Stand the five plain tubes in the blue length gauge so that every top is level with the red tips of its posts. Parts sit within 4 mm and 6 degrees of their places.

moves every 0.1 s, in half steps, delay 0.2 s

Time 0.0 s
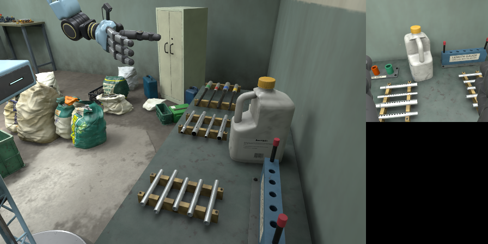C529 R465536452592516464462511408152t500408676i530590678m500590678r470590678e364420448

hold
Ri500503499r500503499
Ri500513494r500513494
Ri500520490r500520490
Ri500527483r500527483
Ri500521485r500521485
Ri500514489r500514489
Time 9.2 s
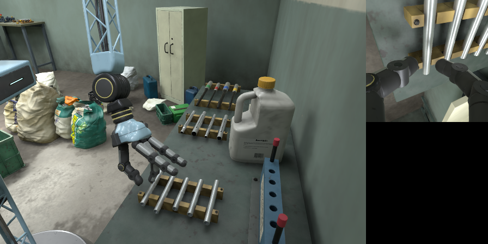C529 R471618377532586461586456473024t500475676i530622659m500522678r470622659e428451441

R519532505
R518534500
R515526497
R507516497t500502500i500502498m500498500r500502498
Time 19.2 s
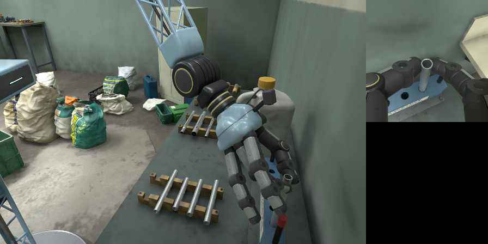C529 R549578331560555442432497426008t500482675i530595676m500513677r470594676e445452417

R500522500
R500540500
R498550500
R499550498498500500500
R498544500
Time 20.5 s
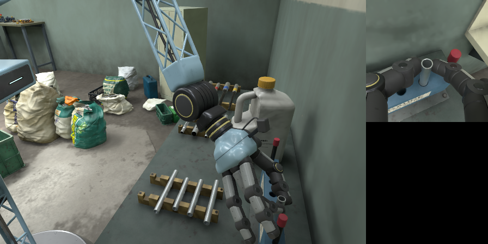C529 R549592331560555442432496426009t500482675i530595676m500514678r470594676e452462415

R500500500m500500501
Rm500500499
Rt500500499m500500499
Rt500499500m500500499
Rt500495500i500502499m500504500r500502499
R500492500t500493500i500515492m500507500r500515492
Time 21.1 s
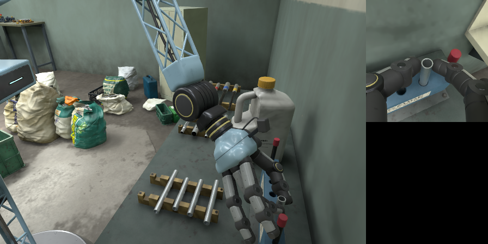C529 R549592331560555442432496426013t500480675i530595676m500516678r470594676e452462415

R498482500i500520489m500507500r500517491
R497468503499498504500t500498500i500520488m500504500r500516490
R495462505498494508500t500501501i500515489r500515489
R487468511493490513500i500510492r500513490
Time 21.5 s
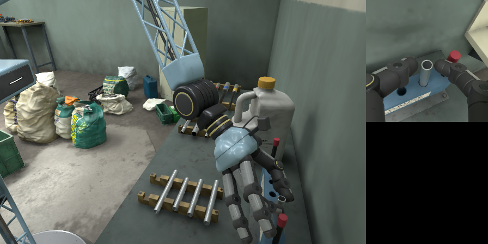C529 R548590331560555442432496426026t500474675i530611668m500523678r470609669e450459416

R479478518489484520500i500506494
R475490527486480525500i500504497r500505496
R471496528485478527500
R466502533485478527500
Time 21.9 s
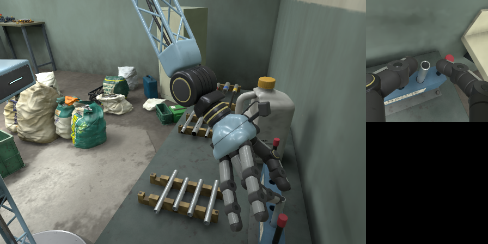C529 R546584334559559444441485421025t500475676i530623659m500523678r470623659e445455420

R465504537485478527500r500501499
R462508540485478529500
R459514542485478529500
R455520543485478529500
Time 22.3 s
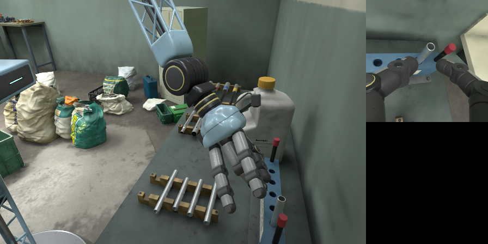C529 R538585341555564447459466415025t500475676i530625657m500523678r470624657e440454429

R455524545485478529500
R454526547485478529500
R452528546485478529500
R452530548485478529500
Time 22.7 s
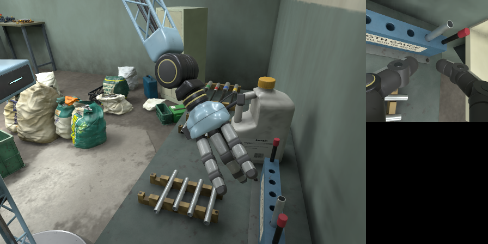C529 R529589351550570449482450415025t500475676i530625657m500523678r470625657e433457441

R451532550485478529500
R451534552485478527500
R451534550485478527500
R451534550485478529500
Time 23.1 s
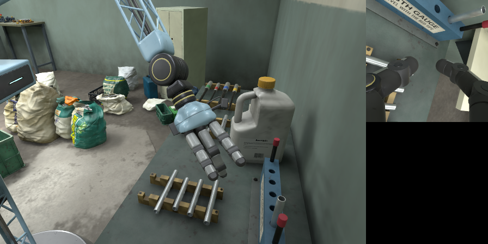C529 R519596361543574448508440420025t500475676i530625657m500523678r470625657e426463454

R451536550485478529500e458546558
R452536548485478529500e456548558
R454536547485478529500e454552557
R457534545485478529500e455548551
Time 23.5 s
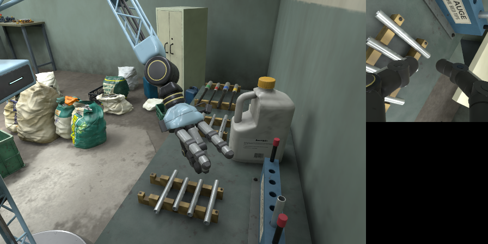C529 R509603372536577447533436430025t500475676i530625657m500523678r470625657e417472466

R457534545485478529500e459544544
R459532542485478529500e462540538
R462530540485478529500e460544538
R465528537485478529500e458548538
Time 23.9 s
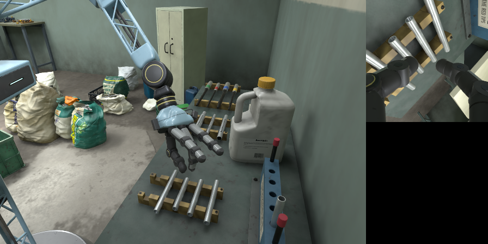C529 R500610382529577444556439445025t500475676i530625657m500523678r470625657e409481475

R467526536485478527500e464544531
R472524531487480528500e472536524
R476520525488480526500e480526516
R483514519489484520500
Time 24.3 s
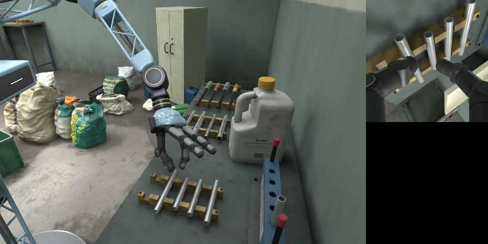C529 R492616389523576440576447462025t500475676i530625657m500523678r470625657e401490482

R487510511493490513500
R495504505496496507500
hold
R500500500
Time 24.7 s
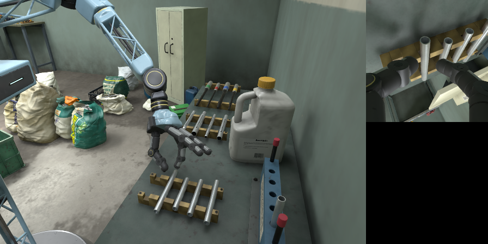C529 R489619393519575437585456473025t500475676i530625657m500523678r470625657e398493484

hold
hold
R504508499502500500500
R507518496
R512528493502500499500
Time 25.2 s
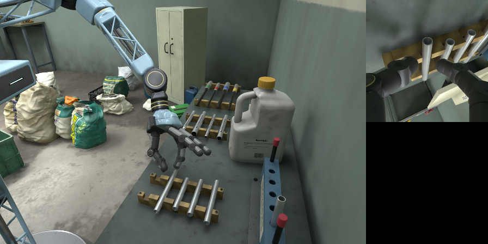C529 R489619393519575437586456473025t500475676i530625657m500523678r470625657e399493483

R514532493
R512528494
R509518496t500502500m500499500
R505508497t500505500m500496500
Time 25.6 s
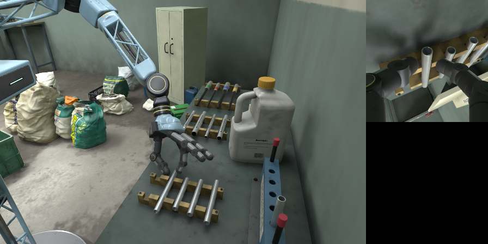C529 R491625392519576437586456473025t500475676i530625657m500523678r470625657e403498482

R499502496t500505500
Rt500505500m500496500
R499500498t500505500m500496500
Rt500501500m500496500
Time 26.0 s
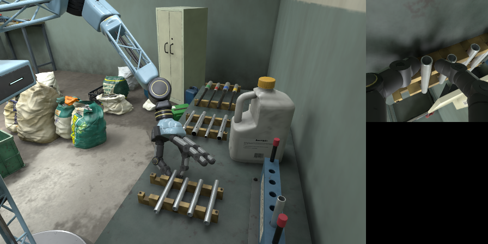C529 R492627391519576438586456473018t500479676i530625657m500520678r470625657e404498482

Rm500496500
Rt500506498i500499501m500493498r500499501
Rt500517493i500495504m500478490r500495504
Rt500527487i500493506m500465480r500493506
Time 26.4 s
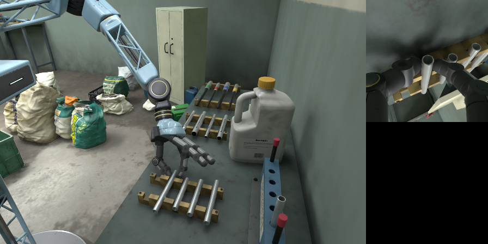C529 R492627391519576438586456473014t500480676i530625657m500517678r470625657e404498482

R500496498501500496500t500528485i500493506m500462477r500492506
R499492498502500490500i500492506m500461477r500492506
R499486498507502479500t500527487i500492506r500492506
R497482497509502471500i500492506m500461478r500492505
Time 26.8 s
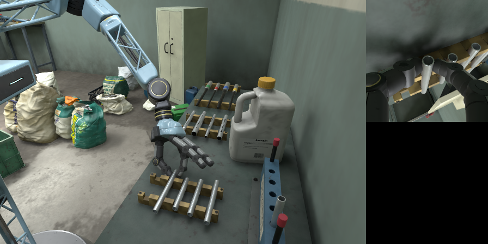C529 R492626391520576438585455472009t500483675i530618663m500515677r470617663e403498482

R495478495510502465500i500492505r500492505
R493478496509504463500i500493504r500492505
R495478497509506461500r500492505
R495478495509506461500i500494503r500492504
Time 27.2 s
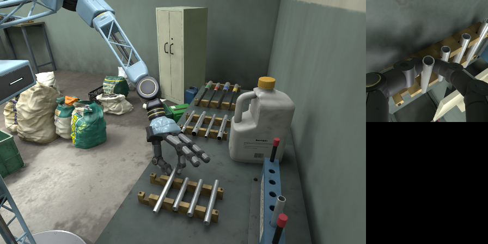C529 R492623390535574442573440468009t500484675i530607671m500516677r470607669e398493484

R496474493511508463500i500494503r500491504
R494470490511508463500i500494503
R494462492512510464500i500495502r500496502
R494454490514510464500
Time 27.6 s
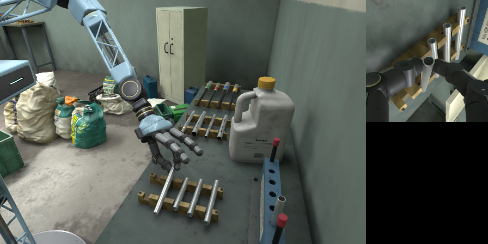C529 R491617390551566445553425459009t500484675i530600674m500516677r470597675e393491485

R499444487516512467500i500496501
R504438484517514469500
R516434485521514472500
R533432481524516477500
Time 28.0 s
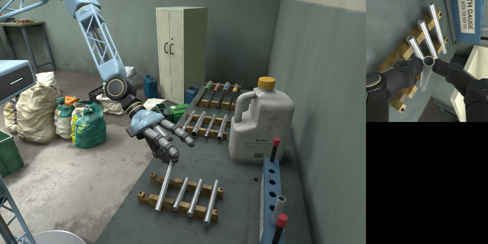C529 R491607387562558447529420447009t500484675i530595676m500516677r470595676e393481483

R555434476527518480500
R567436475529518480500
R578440473529516480500
R585440470529516482500
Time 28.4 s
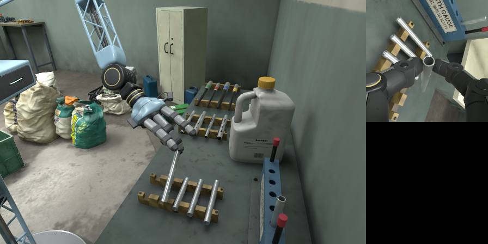C529 R499593384565556449508428431009t500484675i530594676m500516677r470594676e403462470

R592442468529516482500
R594444468529518482500
R594448466529516482500
R596452467529516482500
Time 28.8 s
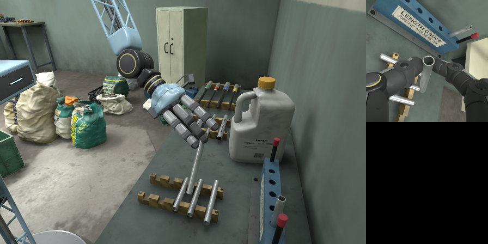C529 R517581377567557453490444418009t500484675i530594676m500516677r470594676e414449452

R594456466529516480500
R591462470529516480500
R587472471529516480500
R582482472529518480500
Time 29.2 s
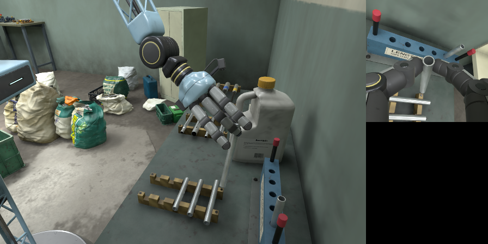C529 R537571370569557456473464411009t500484675i530594676m500516677r470594676e424442436

R571492475529516482500
R559502483526514484500
R542504485520510486500
R527506492514508491500
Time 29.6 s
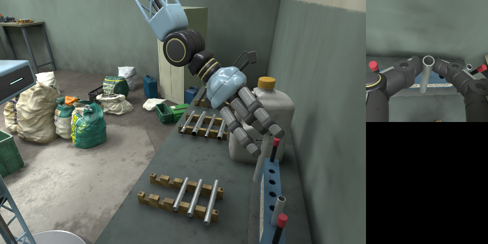C529 R553568365571557459458487410009t500484675i530594676m500516677r470594676e434442423

R511504498507504496500
hold
hold
hold
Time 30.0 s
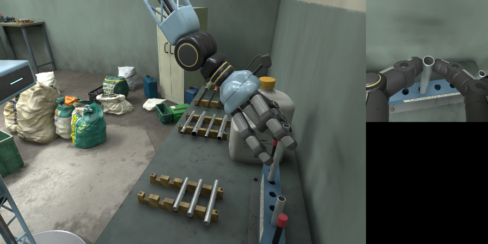C529 R558569363572556460453498412009t500484675i530594676m500516677r470594676e436443419

hold
R502500500500500498500
hold
R503502503499498498500
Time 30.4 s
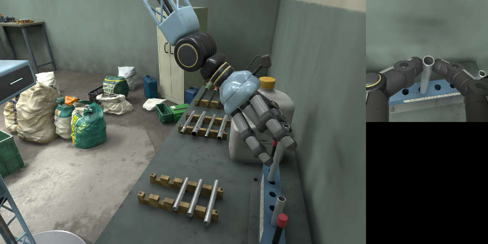C529 R558569363573556460453498412009t500484675i530594676m500516677r470594676e437442419

R503504505497498497500
R501506502
R502508500499500498500
R500510498
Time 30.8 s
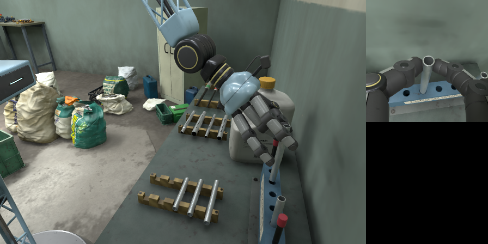C529 R559570363574554460454497411009t500484675i530594676m500516677r470594676e437443419

R498512500
R500510500
R500506500
R500502500
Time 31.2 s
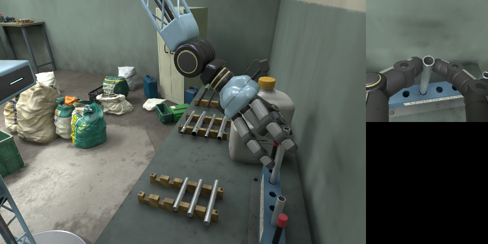C529 R559572363574553460454497411009t500484675i530594676m500516677r470594676e439445419

hold
hold
R500500500
R500502500
R500512500
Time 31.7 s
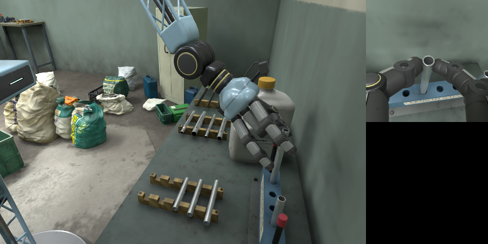C529 R559572363574553460454497411009t500484675i530594676m500516677r470594676e439445419

R500526500
R500548500
R499564498
R499568498
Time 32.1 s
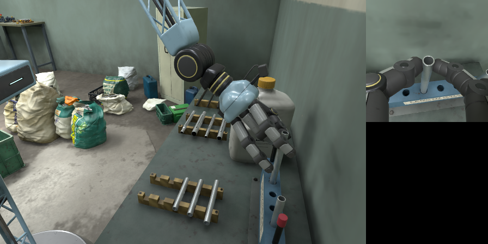C529 R559576364574553460454498411009t500484675i530594676m500516677r470594676e442449419

R500564500t500526487m500460476
R500548500
R500532500
R498518500
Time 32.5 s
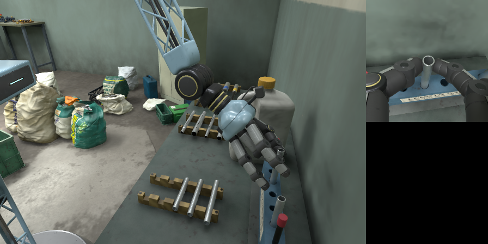C529 R559590363574553460454497411009t500484675i530594676m500516677r470594676e448457418

R498510500
R500504500
hold
hold
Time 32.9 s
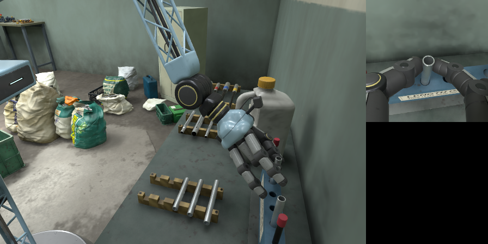C529 R559593363574553460454498411009t500484675i530594676m500516677r470594676e449459418

Rt500515494m500476489
R500500500t500501499m500497499
R500498500t500499500m500500501
Rm500500499
Rt500500499m500500499
Rt500499500m500500499
Rt500495500i500504498m500503500r500504498
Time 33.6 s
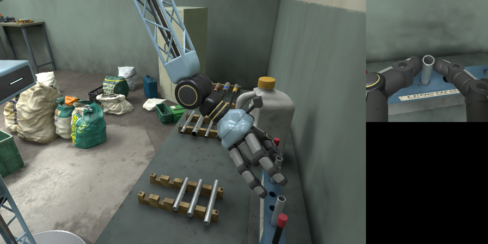C529 R559593364574553460454498411013t500482675i530594676m500518678r470594676e449459418

R500492500t500493500i500514493m500505500r500515492
R500482500i500522487r500517491
R498466500500498502500t500497500i500520488r500520487
R494458499497496503500m500500501r500516489
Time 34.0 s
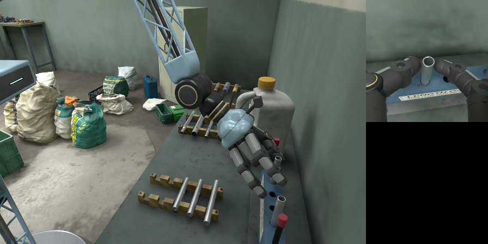C529 R559592364574553460454498411022t500477675i530603672m500522677r470603672e448458418

R488458499494492509500i500508494r500511492
R481468502489486514500i500507495r500507495
R473480500485480519500
R466490498483478521500i500503497
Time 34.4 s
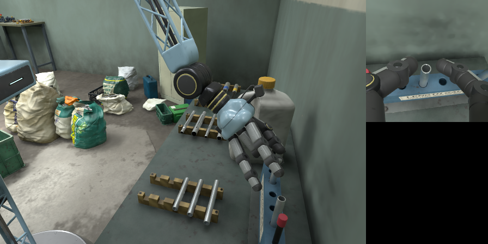C529 R557584364574555461458493410025t500475675i530620661m500523678r470622659e443450418

R461498499482476523500i500501499r500501499
R456504502482476523500r500502498
R452510501482476523500e487472478
R450514503482476523500e490472471
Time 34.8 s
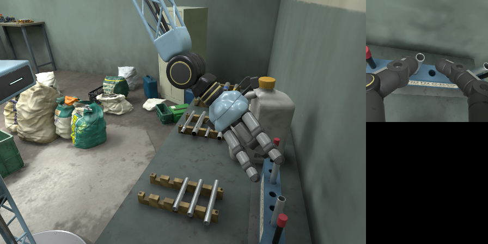C529 R550583364571562466476476406024t500475675i530624657m500522678r470623659e439444416

R448522502482476525500r500503497e495474468
R446526502482474525500e497478469
R444530503482474525500e499484469
R442532501482476523500e499488471
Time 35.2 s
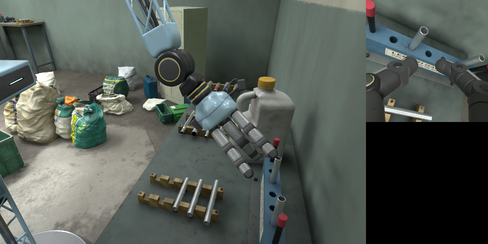C529 R539586365566569469497461408024t500475675i530625657m500522678r470623659e438439410

R442534503482476523500e500492482
R442538503482476525500
R442538503482476525500e501504506
R442538503482476523500e503506507
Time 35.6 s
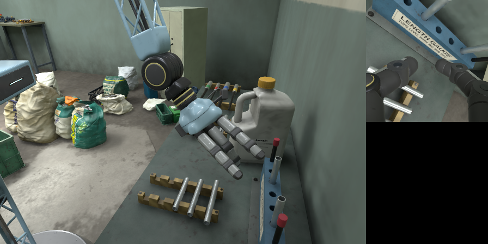C529 R527593365559575471521451415024t500475675i530625657m500522678r470622659e438438407

R442540501482476523500e504512519
R444540503482474525500
R445540506480476524500
R446538502480476522500
